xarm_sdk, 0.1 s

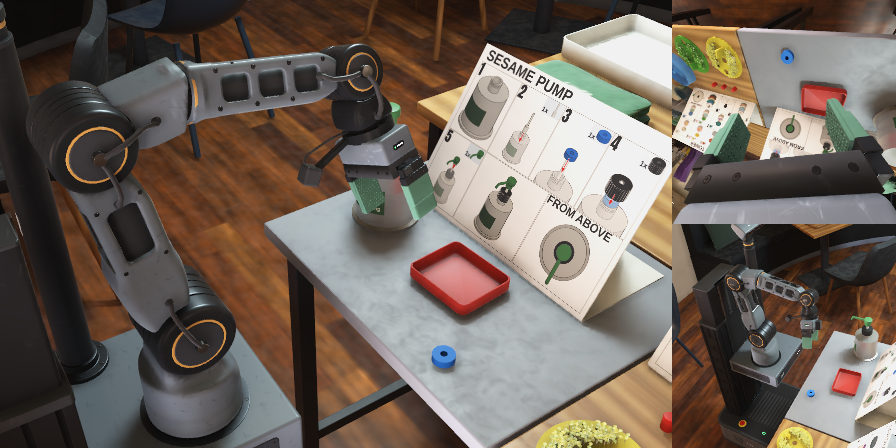R 359 -62 243, 19 -37 -91, -16 90 -40, 94. Base. Camera -174 -798 885, 41 69 -60, 86 -52 -1
arm.set_servo_cartesian([358.6, -62.3, 243.5, -156.1, 6.2, -167.0])
arm.set_gripper_position(850)
base.move(0.0, 0.0, 0.0)

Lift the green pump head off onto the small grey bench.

arm.set_servo_cartesian([382.6, -34.0, 257.6, -163.4, 15.3, -185.5])
